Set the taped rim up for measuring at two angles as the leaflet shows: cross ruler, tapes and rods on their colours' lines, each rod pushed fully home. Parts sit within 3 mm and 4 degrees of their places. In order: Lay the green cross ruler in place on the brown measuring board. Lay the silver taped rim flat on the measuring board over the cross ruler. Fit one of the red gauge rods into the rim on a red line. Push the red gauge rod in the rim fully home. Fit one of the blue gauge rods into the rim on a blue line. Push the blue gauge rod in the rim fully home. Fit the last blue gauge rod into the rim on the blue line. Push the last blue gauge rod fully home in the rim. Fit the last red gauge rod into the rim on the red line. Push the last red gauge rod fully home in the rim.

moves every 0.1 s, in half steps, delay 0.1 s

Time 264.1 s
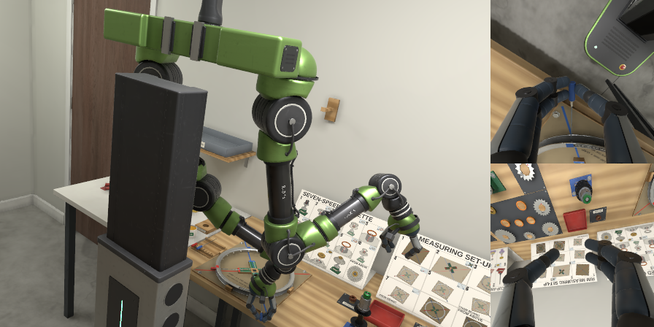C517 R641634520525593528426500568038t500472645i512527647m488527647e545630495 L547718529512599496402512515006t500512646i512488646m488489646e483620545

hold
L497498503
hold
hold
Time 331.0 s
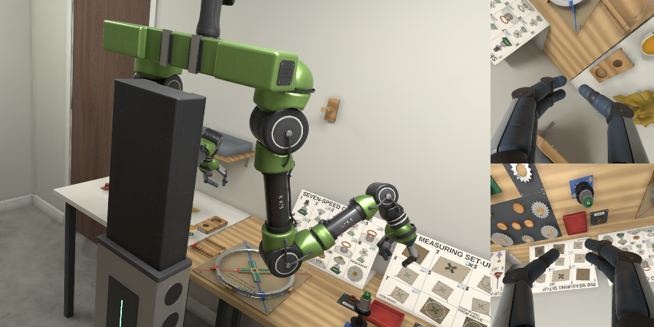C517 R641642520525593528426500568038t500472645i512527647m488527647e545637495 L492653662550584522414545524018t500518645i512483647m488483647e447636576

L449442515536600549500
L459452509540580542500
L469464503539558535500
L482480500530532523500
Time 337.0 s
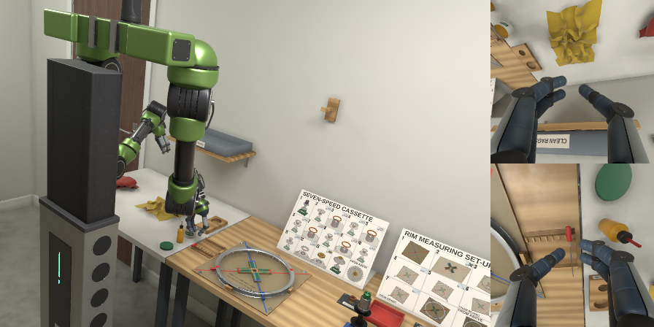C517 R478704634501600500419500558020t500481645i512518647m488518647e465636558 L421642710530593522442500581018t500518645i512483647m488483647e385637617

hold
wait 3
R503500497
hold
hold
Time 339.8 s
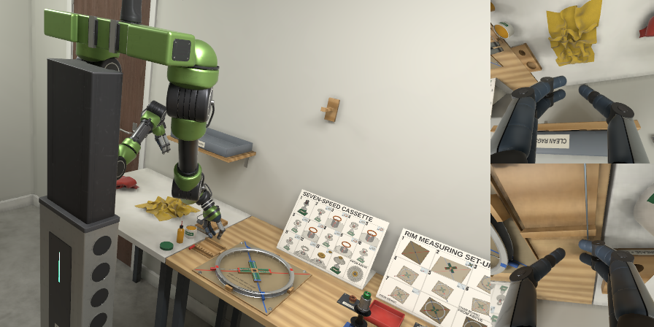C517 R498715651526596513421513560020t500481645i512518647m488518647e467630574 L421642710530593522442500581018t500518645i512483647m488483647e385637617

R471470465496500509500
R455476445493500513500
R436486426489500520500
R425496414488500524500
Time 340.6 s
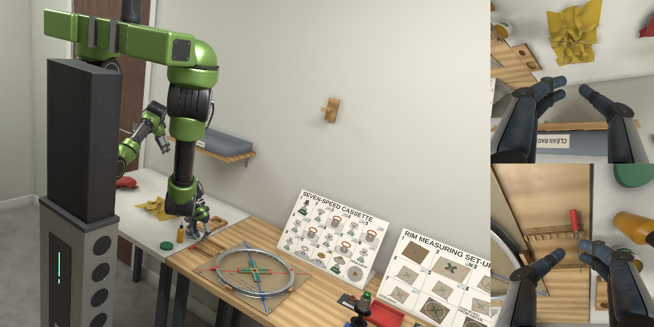C517 R477711629504600502419502559020t500481645i512518647m488518647e465637553 L421642710530593522442500581018t500518645i512483647m488483647e385637617

R472502469
R487502485497500505500
hold
hold
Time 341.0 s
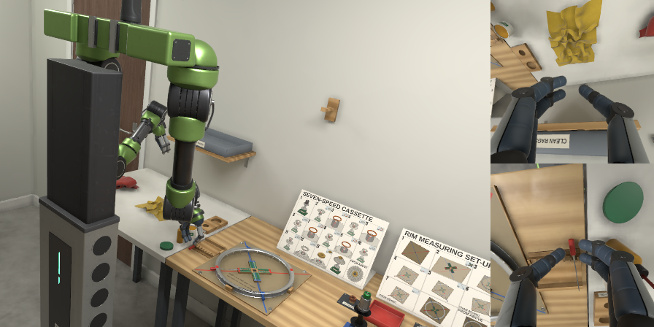C517 R474711625500600500419500559020t500481645i512518647m488518647e465638551 L422642710530593522442500581018t500518645i512483647m488483647e385637617

hold
hold
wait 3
R500504498502498498500
R500512498503496497500
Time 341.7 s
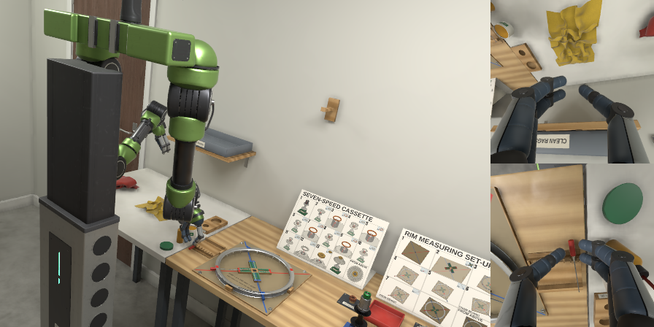C517 R474711625500600500419500559020t500481645i512518647m488518647e465638551 L421642710530593522442500581018t500518645i512483647m488483647e385637617

R502520498505492497500
R502526498505492497500
R502526498
R500524498502496498500
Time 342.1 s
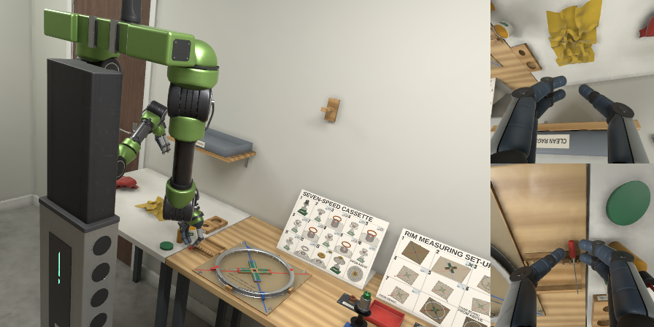C517 R474715625501600502417500556020t500481645i512518647m488518647e464638550 L421642710530593522442500581018t500518645i512483647m488483647e385637617

R500516498
R500512498
hold
hold
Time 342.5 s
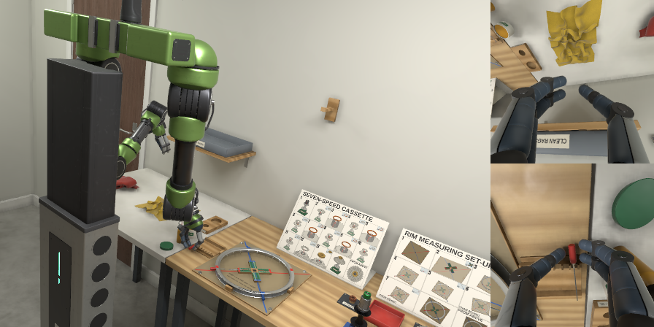C517 R474718625502600503416500555020t500481645i512518647m488518647e464638551 L421642710530593522442500581018t500518645i512483647m488483647e385637617

hold
Rt500503500i500496500m500496500
Rt500504500i500495500m500495500
Rt500504500i500495500m500495500
Rt500504500i500495500m500495500
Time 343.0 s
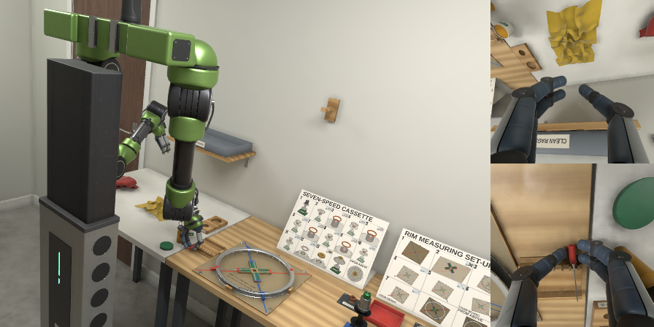C517 R474718625502600503416500555013t500484645i512514647m488514647e464638551 L421642710530593522442500581018t500518645i512483647m488483647e385637617

Rt500504500i500495500m500495500
Rt500504500i500495500m500495500
Rt500499500i500495500m500494500
Rt500502499i500498499m500498499
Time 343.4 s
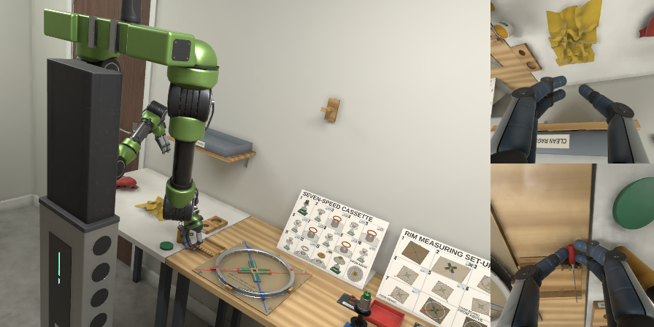C517 R474718625502600503416500555007t500486646i512510647m488510647e464638551 L421642710530593522442500581018t500518645i512483647m488483647e385637617

Rt500506498i500496498m500496498
Rt500510496i500495497m500496497
Rm500495497
Rt500509496i500494497m500493497
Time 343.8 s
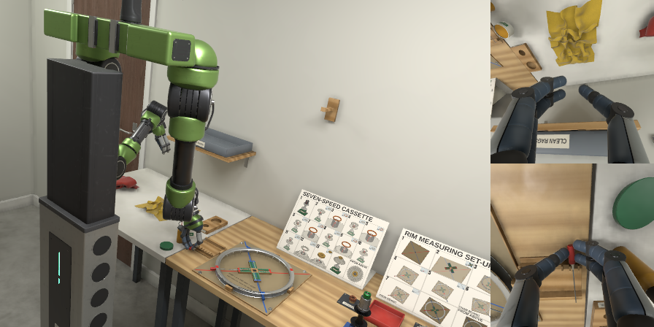C517 R474718625502600503416500555005t500487645i512510647m488510647e464638551 L421642710530593522442500581018t500518645i512483647m488483647e385637617

Rt500508497
Ri500493497
hold
hold
R500492498505500505500
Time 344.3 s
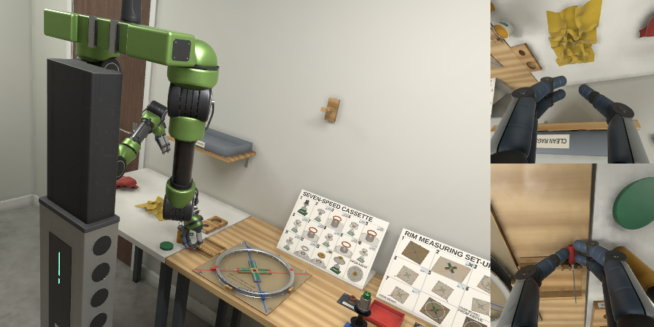C517 R474718625502600503416500555005t500488645i512510646m488510646e464638551 L421642710530593522442500581018t500518645i512483647m488483647e385637617

R501484496508502512500
R507470495511506515500
R516458493513512517500
R533450491515528518500
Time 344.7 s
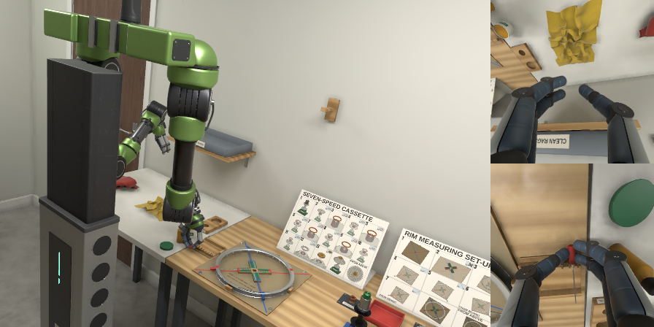C517 R475714625495600508418491557005t500488645i512510646m488510646e465638546 L421642710530593522442500581018t500518645i512483647m488483647e385637617

R554446487518546520500
R580450483520568521500
R599456479522584519500
R612462476523596515500
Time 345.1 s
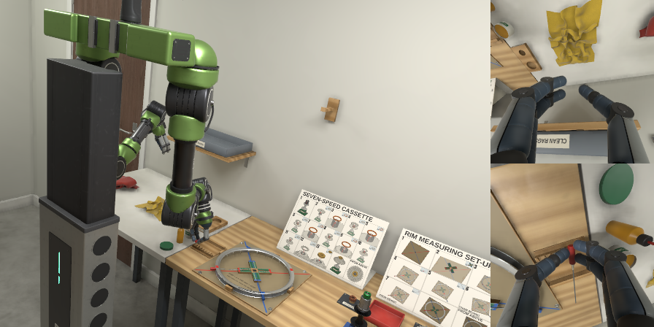C517 R487706623488597523445474579005t500488645i512510646m488510646e467639539 L421642710530593522442500581018t500518645i512483647m488483647e385637617

R614466474526600512500
R614466474527602506500
R612464476528602502500
R612464478525602499500
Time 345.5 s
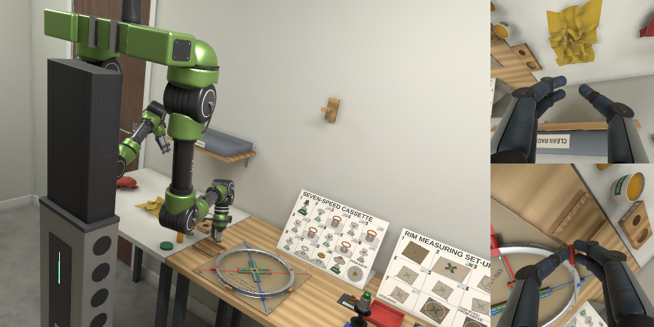C517 R507700619503591542500458591005t500488645i512510646m488510646e466639535 L422642710530593522442500581018t500518645i512483647m488483647e385637617

R611464480519602496500
R613464480513604495500
R613464482509604496500
R613464482508604493500
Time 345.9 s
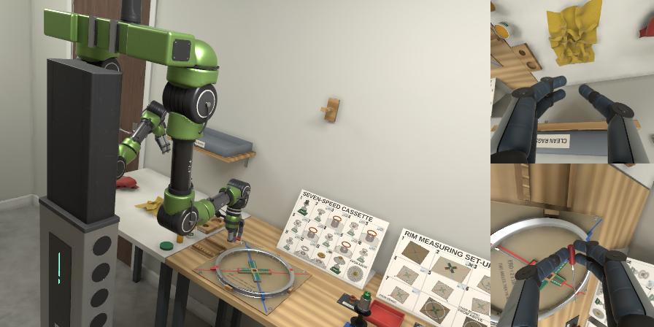C517 R525694616528586542545450574005t500488645i512510646m488510646e468639536 L422642710530593522442500581018t500518645i512483647m488483647e385637617

R613464482506602493500
R613464482504602493500
R615464483503602497500
R614464484501604504500
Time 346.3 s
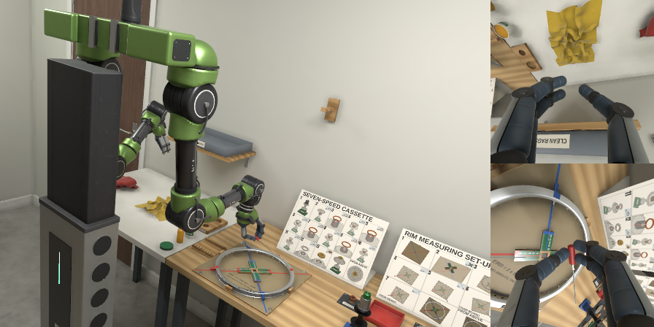C517 R545688613551584520577446533005t500488645i512510646m488510646e475638544 L422642710530593522442500581018t500518645i512483647m488483647e385637617

R618462485501604513500
R618460485502604519500
R621460482505604524500
R621460480511602525500
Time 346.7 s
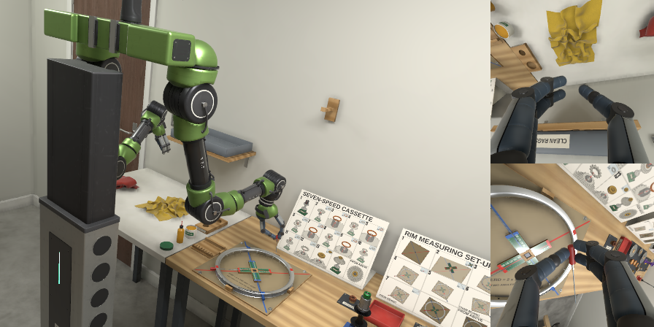C517 R568681609544589485585454474005t500488645i512510646m488510646e493632557 L422642710530593522442500581018t500518645i512483647m488483647e385637617

R621460480515602524500
R619460479520602521500
R620460478522604519500
R618462477525602516500
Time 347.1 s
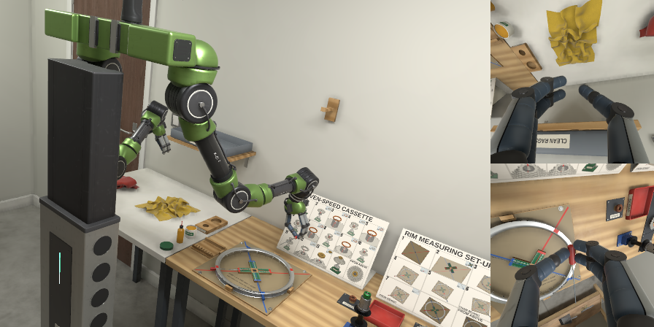C517 R589675606518595475557470424005t500488645i512510646m488510646e514621562 L422642710530593522442500581018t500518645i512483647m488483647e385637617

R618462477528602510500
R612464478529596507500
R601466479531590501500
R580472483531572499500
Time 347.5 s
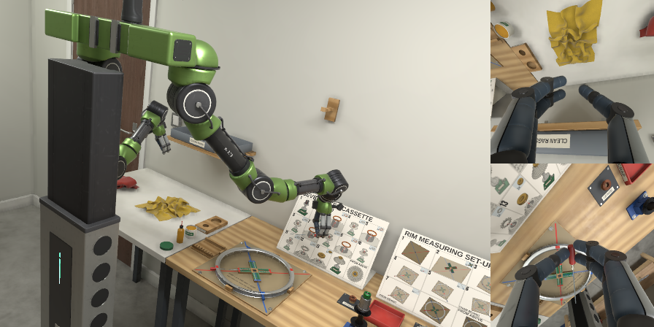C517 R606670602501599485512485402005t500488645i512510646m488510646e529610559 L422642710530593522442500581018t500518645i512483647m488483647e385637617

R558478486528554496500
R533486491519532496500
hold
hold
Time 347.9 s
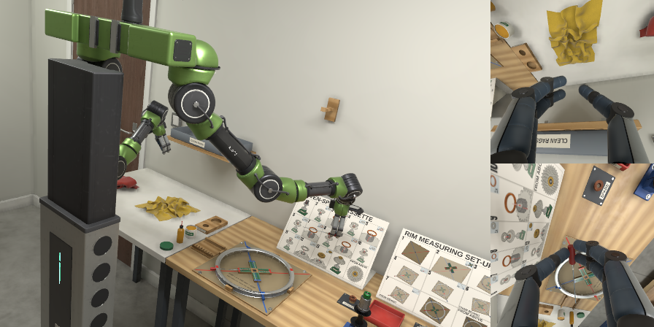C517 R616666600499600500480499402005t500488645i512510646m488510646e531609555 L422642709530593522442500581018t500518645i512483647m488483647e385637617

hold
hold
R496498499500500498500
R496500499 L498502500
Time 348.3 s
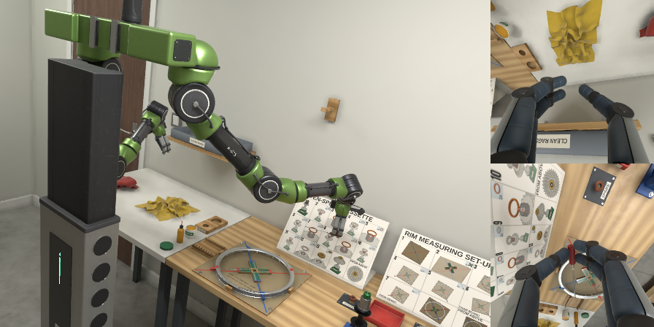C517 R616667600500600500480500402005t500488645i512510646m488510646e531610555 L422642710530593522442500581018t500518645i512483647m488483647e385637617

R496508499e502510502 L496510499e502510502
R498522500e503520503 L496524499e502524502
R498536500e503536503 L496538499e502540502
R498550500e503544503 L498550500e500548500
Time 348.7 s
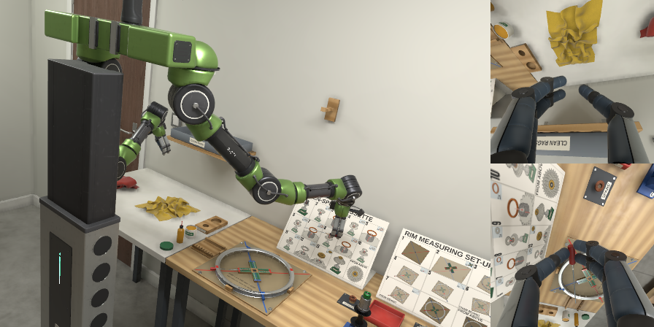C517 R616669600501600500480500402005t500488645i512510646m488510646e530613555 L422645710530593522442500581018t500518645i512483647m488483647e385640617

R498560500e503548503 L498562500e499552496
R496560499e503548503 L498560498e498552498
R497552497e504548501 L498556498e500552500
R497548497e504548501 L497550497e502550502
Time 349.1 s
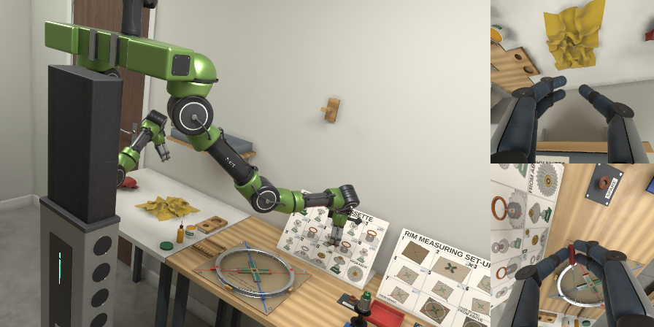C517 R616680601500600500480500402005t500488645i512510646m488510646e530622555 L422655710530593522442500581018t500518645i512483647m488483647e384650616

R497546497e503548503 L496548499e501550504
R496546499e503546503 L496548499e501550504
R498548500e503546503 L498550500e502550502
R498546500e503546503 L498548500e502550502
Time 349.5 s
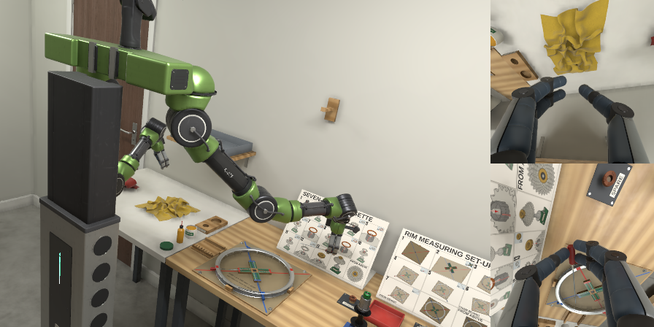C517 R616688600500600500480500402005t500488645i512510646m488510646e530631555 L422664710530593522442500581018t500518645i512483647m488483647e384658616

R498546500e503546503 L498548500e502550502
R496544499e503546503 L498548500e501550504
R496548499e503546503 L496550499e502550502
R496548499e503546503 L496550499e502550502
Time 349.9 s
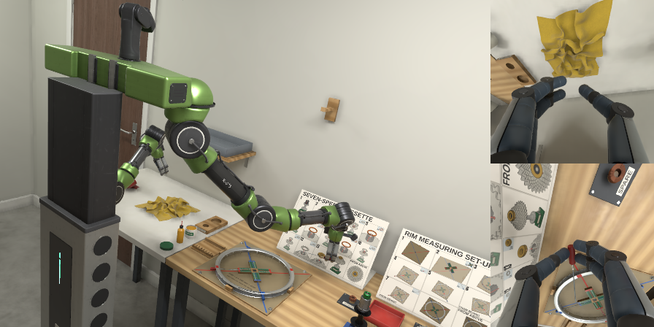C517 R616697600500600500480500402005t500488645i512510646m488510646e530639555 L422672710530593522442500581018t500518645i512483647m488483647e385667616

R498546500e503546503 L496548499e502550502
R498546500e503546503 L498548500e502550502
R498544500e503546503 L498544498e503550505
R496536499e502548502 L498536498e504548509
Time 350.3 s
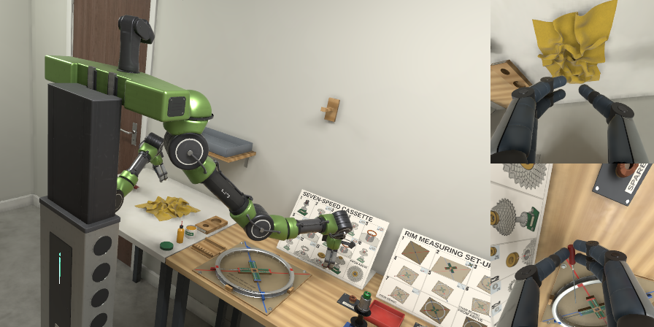C517 R616706600500600500480500402005t500488645i512510646m488510646e530648555 L422682710530593522442500581018t500518645i512483647m488483647e384675616

R496522499e502534502 L498522500e504534509
Re502516502 Le503518507
hold
hold
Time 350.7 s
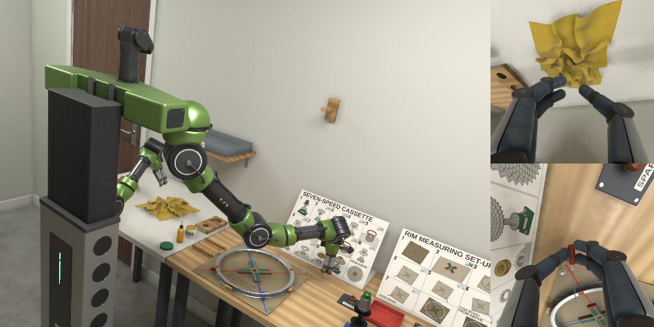C517 R616709600501600500480500402005t500488645i512510646m488510646e530653555 L422685710530593522442500581018t500518645i512483647m488483647e385680617

hold
R498498500
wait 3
R497504495500498498500
R498512491498496498500
R498524489499494496500
